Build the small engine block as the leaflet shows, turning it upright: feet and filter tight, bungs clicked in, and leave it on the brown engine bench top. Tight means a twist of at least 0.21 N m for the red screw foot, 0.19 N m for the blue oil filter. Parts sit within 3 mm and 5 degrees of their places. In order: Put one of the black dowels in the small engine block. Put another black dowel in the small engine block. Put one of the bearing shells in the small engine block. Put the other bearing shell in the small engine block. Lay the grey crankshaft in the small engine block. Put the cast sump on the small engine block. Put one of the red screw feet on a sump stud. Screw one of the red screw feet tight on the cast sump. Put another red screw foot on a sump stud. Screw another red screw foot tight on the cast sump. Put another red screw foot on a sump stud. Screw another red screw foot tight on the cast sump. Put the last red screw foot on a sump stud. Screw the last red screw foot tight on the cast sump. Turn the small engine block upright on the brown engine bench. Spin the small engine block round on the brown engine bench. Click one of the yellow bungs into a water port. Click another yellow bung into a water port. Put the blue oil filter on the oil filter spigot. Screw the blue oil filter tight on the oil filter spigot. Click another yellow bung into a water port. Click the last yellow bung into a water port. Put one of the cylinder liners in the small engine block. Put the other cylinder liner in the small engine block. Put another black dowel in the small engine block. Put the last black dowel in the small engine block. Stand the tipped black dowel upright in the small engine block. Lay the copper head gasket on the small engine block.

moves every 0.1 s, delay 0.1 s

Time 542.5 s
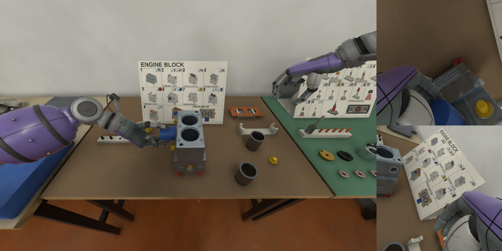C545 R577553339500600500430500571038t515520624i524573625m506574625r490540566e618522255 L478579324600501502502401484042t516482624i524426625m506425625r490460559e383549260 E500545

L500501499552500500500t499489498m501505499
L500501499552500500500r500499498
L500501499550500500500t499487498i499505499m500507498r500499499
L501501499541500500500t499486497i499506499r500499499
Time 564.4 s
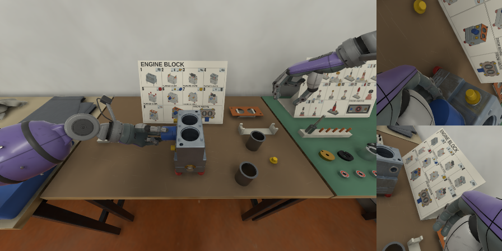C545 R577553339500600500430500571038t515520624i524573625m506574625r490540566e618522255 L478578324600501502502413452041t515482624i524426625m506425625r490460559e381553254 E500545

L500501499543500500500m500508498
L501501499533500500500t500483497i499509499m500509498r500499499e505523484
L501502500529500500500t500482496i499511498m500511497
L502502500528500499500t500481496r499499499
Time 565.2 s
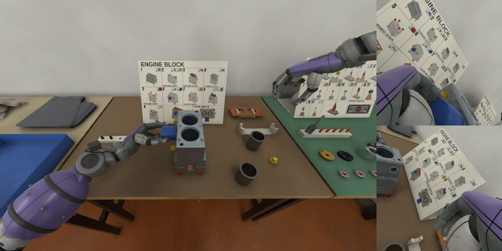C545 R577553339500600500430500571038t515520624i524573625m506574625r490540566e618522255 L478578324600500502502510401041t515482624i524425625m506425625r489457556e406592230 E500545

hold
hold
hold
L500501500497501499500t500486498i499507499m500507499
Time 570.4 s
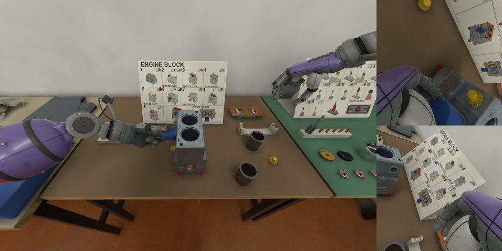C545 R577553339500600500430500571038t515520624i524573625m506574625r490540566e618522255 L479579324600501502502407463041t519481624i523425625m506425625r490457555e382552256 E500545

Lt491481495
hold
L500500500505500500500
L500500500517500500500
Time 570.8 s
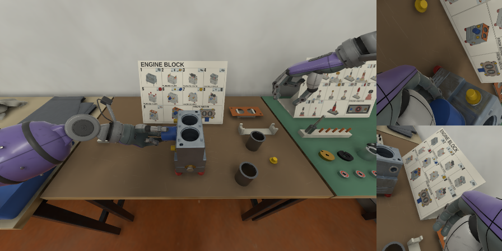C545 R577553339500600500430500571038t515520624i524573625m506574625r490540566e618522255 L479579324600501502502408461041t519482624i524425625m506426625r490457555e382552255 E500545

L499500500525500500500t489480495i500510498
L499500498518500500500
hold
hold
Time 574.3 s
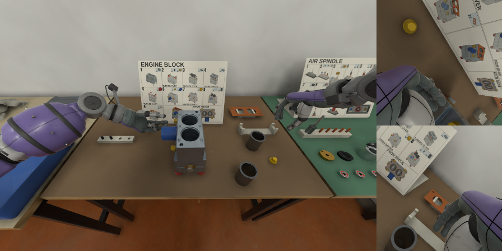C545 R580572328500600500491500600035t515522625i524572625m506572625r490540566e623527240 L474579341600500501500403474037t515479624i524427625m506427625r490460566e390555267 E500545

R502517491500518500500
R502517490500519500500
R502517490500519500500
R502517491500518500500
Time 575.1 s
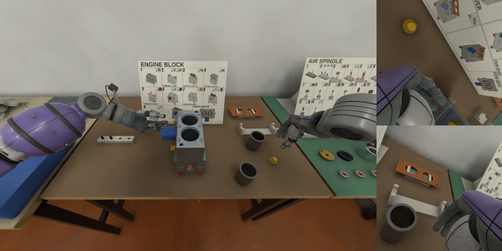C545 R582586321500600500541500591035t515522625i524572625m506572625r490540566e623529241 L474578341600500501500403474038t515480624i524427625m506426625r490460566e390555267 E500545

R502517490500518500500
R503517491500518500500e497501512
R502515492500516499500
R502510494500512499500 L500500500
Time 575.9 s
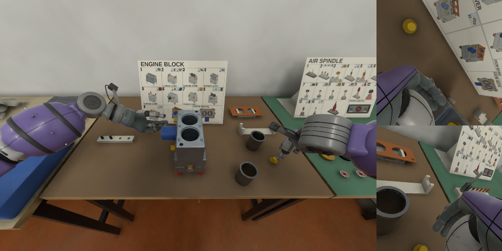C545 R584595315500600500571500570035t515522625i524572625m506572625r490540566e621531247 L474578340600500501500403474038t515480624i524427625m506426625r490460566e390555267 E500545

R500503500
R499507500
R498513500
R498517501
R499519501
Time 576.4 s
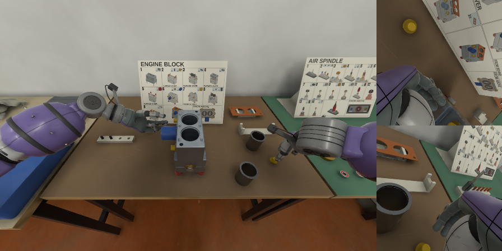C545 R583599315500600500571500570035t515522625i524572625m506572625r490540566e620532249 L474578340600500501500403474038t515480624i524427625m506426625r490460566e390555267 E500545

R500518500
R500514500
R500508500
R500504500
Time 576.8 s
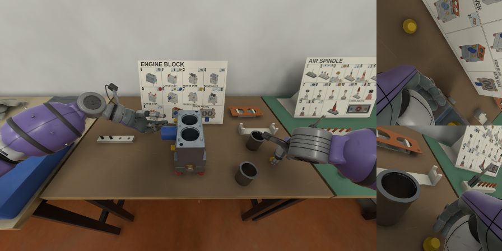C545 R583605315500600500571500570035t515522625i524572625m506572625r490540566e620534250 L474578340600500501500403474038t515480624i524427625m506426625r490460566e389555267 E500545

R500501500
hold
hold
Rt500506500i500495500m500496500
hold
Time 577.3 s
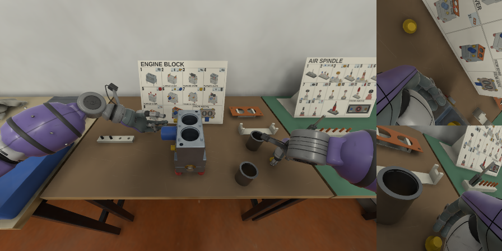C545 R583606315500600500571500570035t515522625i524572625m506572625r490540566e620534250 L474578340600500501500403474038t515480624i524427625m506426625r490460566e390555267 E500545

Rt500506500i500495500m500496500
Rt500505500i500495500m500495500
Rt500505500i500495500
Rt500505500i500495500m500495500
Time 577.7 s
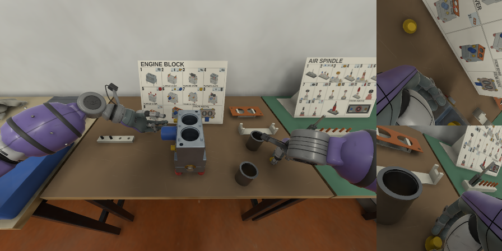C545 R583606315500600500571500570021t515529625i524565625m506566625r490540566e620534250 L474578340600500501500403474038t515480624i524427625m506426625r490460566e390555267 E500545

Rt500505500i500495500m500495500
Rt500505500i500495500m500495500
Rt500505500i500495500m500495500
Rt500501500i500498500m500495500
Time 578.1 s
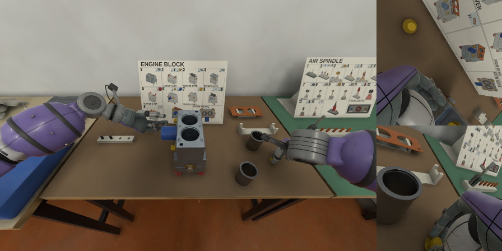C545 R583606315500600500571500570011t515534625i524559626m506560625r490540566e620534250 L474578340600500501500403474038t515480624i524427625m506426625r490460566e390555267 E500545

Rt500506498i499497499m500498499
Rt501515494i499494497m499495497r500500497
Rt502522491i498491496m499493495
Rt502517494i499492497m500493497r500500497
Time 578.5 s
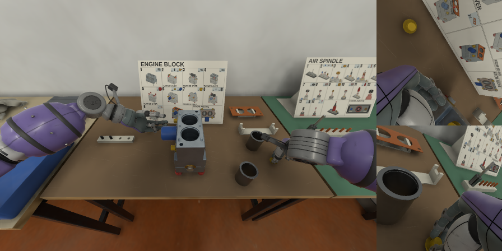C545 R583606315500600500571500570007t515537624i524559625m506559625r490540564e620534250 L474578340600500501500403474038t515480624i524427625m506426625r490460566e390555267 E500545

R500499500t502515495i498491497r500500497
R500496500m500492497r500500497
R500493500t502515495r500500497
R500489500
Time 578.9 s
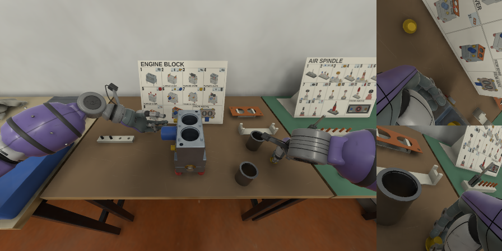C545 R583605315500600500571500570007t515537624i524558625m506559625r490540561e620534250 L474578340600500501500403474038t515480624i524427625m506426625r490460566e390555267 E500545

R500488500r500501497
R500491500
R500495500
Rt503516494r500501498
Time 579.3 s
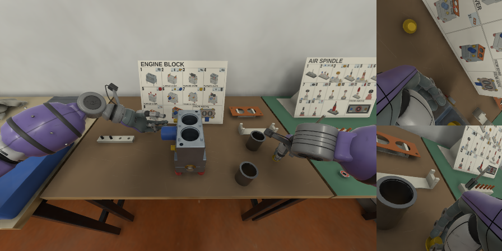C545 R583601315500600500571500570007t515536624i524558625m506559625r490541558e620533249 L474578340600500501500403474038t515480624i524427625m506426625r490460566e390555267 E500545

hold
hold
R499493500 L503500500
R498486501501499502500r500501499 L506500500
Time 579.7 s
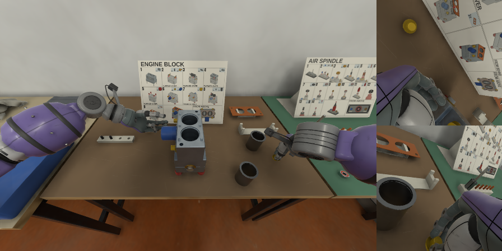C545 R583600315500600500571500570007t515537624i524558625m506559625r490542556e620533249 L475578340600500501500403474038t515480624i524427625m506426625r490460566e390555267 E500545

R492482503502498507500t502517494i498490497 L511500500
R485483506504496512500m499491496 L515500500
R480487508505495515500 L518500500
R479492508505495516500t503518494i498490496 L517500500
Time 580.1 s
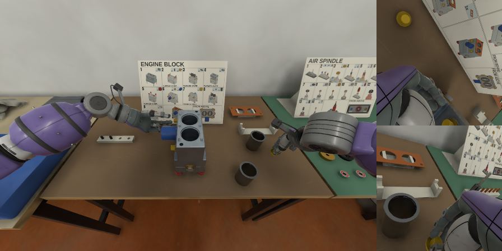C545 R578593317488599504568505573007t515537624i524558626m506559625r490543555e621531246 L479578340600500500500403474038t515480624i524427625m506426625r490460566e391556269 E500545

R479494508505495517500t503519493i498489496 L513500500
R479494509505495518500t503522491i498488495m500490495 L508500500
R478494509505494518500 L504500500
R478494509506494517500
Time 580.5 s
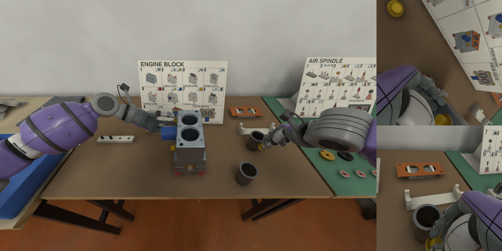C545 R568591321463593509559516579007t515537624i524558625m505559625r490543555e622531243 L484578341600500501500403474038t515480624i524427625m506427625r490460566e393556271 E500545

R478494509506495517500 Lm500500501
R478495508505495517500
R479495509505495518500
R479496509505495518500
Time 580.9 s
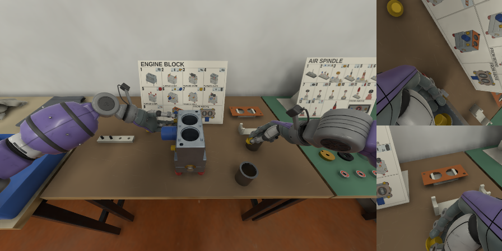C545 R556587326438578512546524586006t515537624i524558625m506559625r490543555e622531241 L484578340600500501500403474037t515480624i524427625m506428625r490460566e393556271 E500545

R478496509506494517500 Lm500498500
R477496509506494517500e498501508
R477495509505495518500
R477494510505495518500
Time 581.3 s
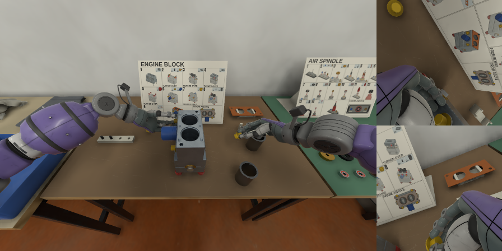C545 R545584330419558511532527591006t515537624i524558625m506559625r490543555e622532244 L484578341600500501500403474037t515480624i524427625m506427625r490460566e393556271 E500545

R478497509505495517500
R477496509506494517500 Lm501498501
R476496510506495518500e492497523 Le500501500
R478495512506496517500e488488532
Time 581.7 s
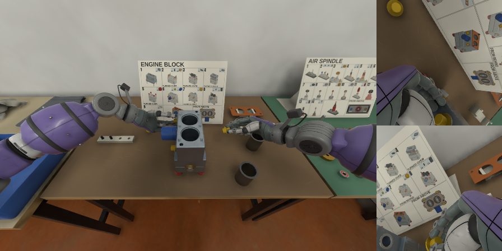C545 R535582333407535508518525595006t515537624i524558625m506559625r490543555e619534252 L484578341600500501500403474037t515480624i524427625m507427625r490460566e393557271 E500545

R479495511505495516500e487490531 Lm500497501
R478496509505495516500e486501528
R478497508505495516500e485508526
R480497508504496515500e485512523
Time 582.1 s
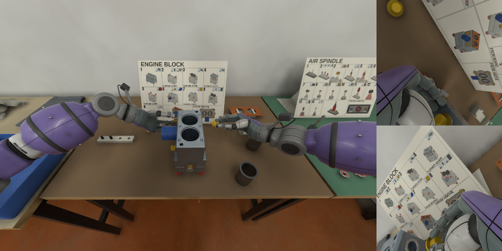C545 R526579337401514503506521598006t515537624i524558625m506559625r490543555e615531262 L484578341600500501500403474037t515480624i524427625m507427625r490460566e394557271 E500545

R485498506503496511500
R490499504502498507500
R496499502501499504500t503521492
hold
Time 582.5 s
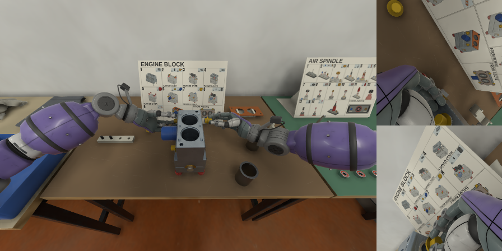C545 R520578339400499499498517598006t515537624i524558625m506559625r490543555e609535270 L484578340600500501500403474037t515480624i524427625m507427625r490460566e394557271 E500545

hold
R500500500 Lm499496500
R499500500
R495501500 L502501500
R490501501500499501500 L503501500
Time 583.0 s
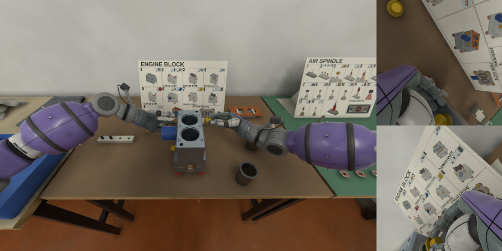C545 R520578339400499499498517598006t515537624i524558625m506559625r490543555e609535270 L484578341600500501500403474038t515480624i524427625m506427625r490460566e394557271 E500545

R489501501 L504501500
R491501500 L505501500500500499500m500496502
R492501499 L507500499
R490500500 L509500499e502498503
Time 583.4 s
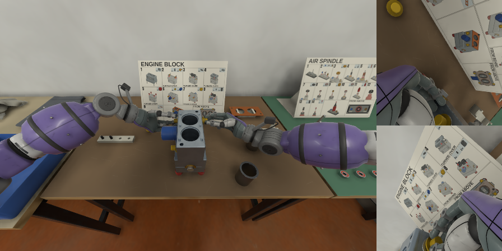C545 R516578339400498498498517598006t515537624i524557625m506558625r490543555e608537272 L485578341600500501501403474037t515480624i524427625m506428624r490460566e394557271 E500545

R489500500 L510500499m501494503
R487500499 L510501499m500492503
R486499499 L511501499m501490503
R486499500 L512501499m500489504
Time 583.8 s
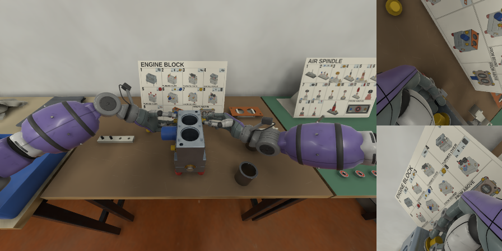C545 R514578340400498499498518598006t515536624i524557625m506557624r490543555e607538273 L485578341600501501502404474036t515480624i524427625m506431624r490460566e394556272 E500545

Lm500488504
Rt503523491i498491497m500492497
R493500499 L509502499m500487504
R497500499 L506502499m501486504
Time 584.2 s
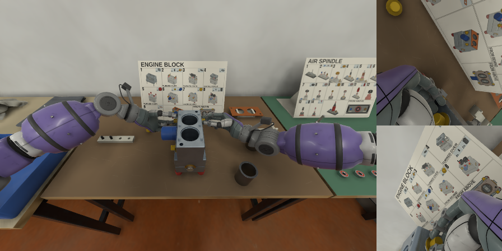C545 R514578340400498499498518598006t515536624i524557625m506558624r490543555e607539273 L485578341600501501502404474036t515479624i524427625m506430625r490460566e394556272 E500545

R498500500
L506502499m501485503
hold
Lm500485503
Rt502517494i498492497m500493497 Lm500484502
Rt501506498i499497499m500498499
Rt500499500i500501500m500501500 Lm500484502
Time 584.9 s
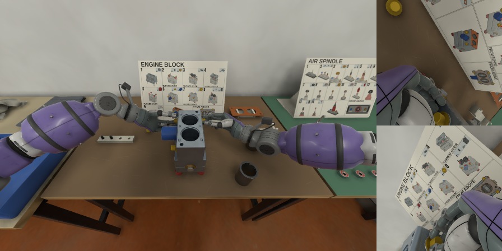C545 R514578339400498498498517598008t515536624i524558625m506558625r490543555e607538273 L485578341600501501501404474037t515480624i524427625m506429625r490460566e394556272 E500545

Rt500499500i500501500 Lm500484502
Rt500498500i500502500m500502500 Lm500483503
Rt500498500i500503500m500503500
Rt500494499i500507500m500507500r500499502
Rt500489500i501515501m500514501r500499505 Lm500483503
Ri501518501m501516501r500498508 Lm500482502
Ri500518501m501515501r500498507
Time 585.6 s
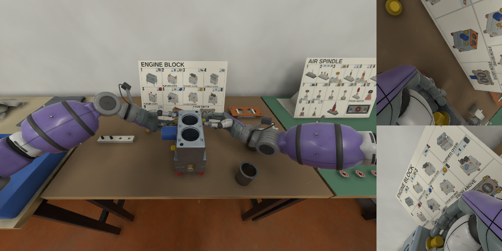C545 R514578339400498498498517598019t515529624i524561624m506565624r490542557e607538273 L485578341600501501501404474037t515480624i524427625m506428625r490460566e394556272 E500545

Ri499503500m501502500r500499505
Ri499497500m500497500r500500503
Rr500500502 L505504500
R505500501i500497500m500495500 L502504500m500482503
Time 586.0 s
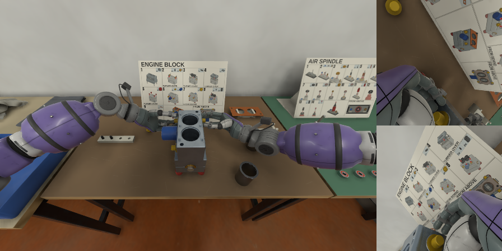C545 R514578339400498498497517598038t514522624i524575625m507576625r490540565e607538273 L486578341600501501501404474037t515480624i524427625m506428625r490460566e394556272 E500545

R510500501m500495500 L497504500
R518500501m500498500 L489504500
R522501500 L484504499
R520500500m500501500 L484503500m500487501
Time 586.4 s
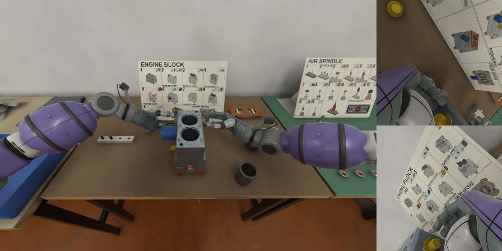C545 R517578339400498498497517598035t514522624i524572625m507571625r490540566e608537272 L483578341600500501500403474040t515480624i524427625m506423627r490460566e393556271 E500545

R513500500 L489500500m500503499
R507500501 L494500500m500513498
Lm500514498
Lm500510498
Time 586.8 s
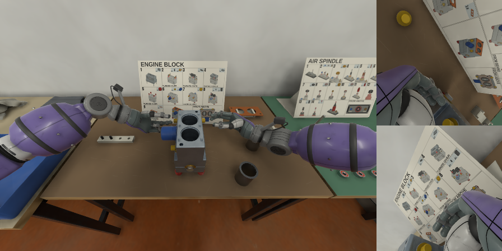C545 R524578339400498498497517598035t514522624i524572625m507572625r490540566e610535269 L478579340600500501500403474043t515480624i524427625m506417627r490460566e391556268 E500545

hold
R499499499 L499500500
R500494499 L497499500501501501500
R500487500 L495498501503504502500
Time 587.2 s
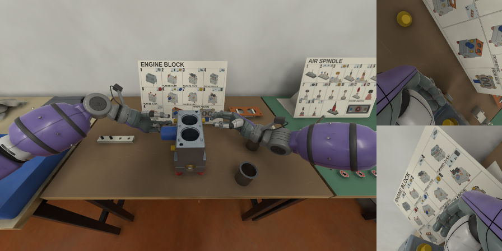C545 R523578339400498498497517598035t514522624i524572625m507572625r490540566e610535269 L478579340600500500500403474038t515480624i524427625m506426625r490460566e391555268 E500545

R500474501 L491495502507507504500
R500463500e506480493 L488494501510510506500
R500455500 L485493501511511507500
R500452500 L484492501512512507500
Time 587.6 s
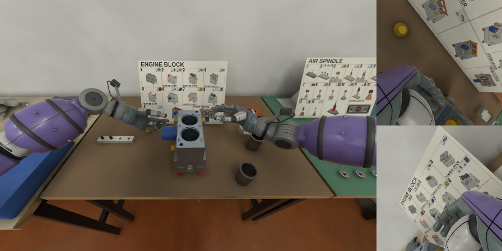C545 R524568339400498498497517598035t514522624i524572625m507572625r490540566e612530267 L475577340600505492502406465038t515480624i524427625m506427625r490460566e391554269 E500545

R500453500 L484491501512512507500
R500458500 L484492502512513507500
R500469500 L484492502512513507500
R500481500 L485492501512512507500
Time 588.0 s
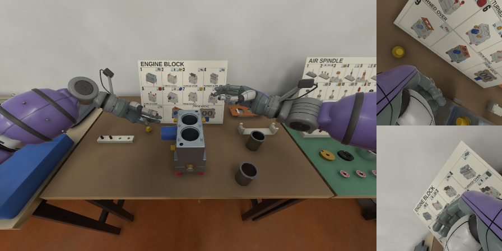C545 R523548339400498498497517598035t514522624i524572625m507572625r490540566e615521262 L467574340595519476504414449038t515480624i524427625m506427625r490460566e390551270 E500545

R500491501 L485492501512512507500
L485492501513512507500
L486492501512512507500
L485491501512512507500e499489503
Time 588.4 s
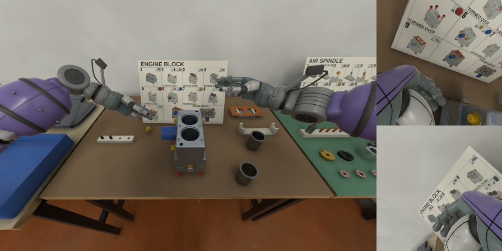C545 R523543339400498498497518598035t514522624i524572625m507572625r490540566e615518261 L461571340587534464501426433038t515480624i524427625m506427625r490460566e390548271 E500545

L485491501512512507500
L485492500512513507500
L485492500512513507500
L485491500512512507500
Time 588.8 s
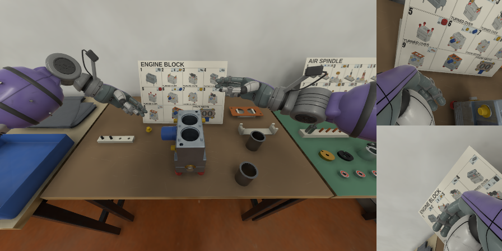C545 R523543340400498498497517598035t514522624i524572625m507572625r490540566e615518261 L454568340575549457495439421038t515480624i524427625m506427625r490460566e390545272 E500545

L485492500513512508500
L485492499512512508500
L486491500512512507500
L485492500512512507500
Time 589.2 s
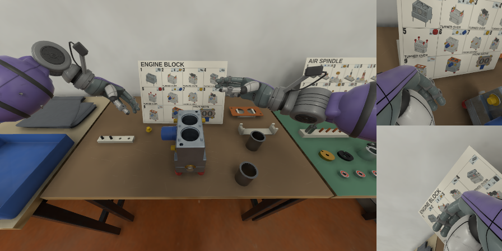C545 R523543340400498498497517598035t514522624i524572625m507572625r490540566e615518261 L447565340561565455486453413038t515480624i524427625m506427625r490460566e389542272 E500545

L485492499512512507500
L486492499512513507500
L486492499512513507500
L485492499512512507500
